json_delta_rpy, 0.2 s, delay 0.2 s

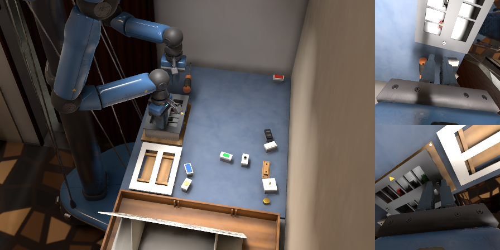R 237 -166 914, 0 0 -100, -57 -82 0, 18. L 298 28 947, 0 1 -100, -98 21 0, 16. Base. Camera 237 -1322 2214, 6 66 -75, 100 -8 0

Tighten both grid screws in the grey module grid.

{"left": {"position": {"x": -6.1, "y": -9.0, "z": -6.9}, "rotation": {"roll": 0.1, "pitch": -0.3, "yaw": 14.6}}}
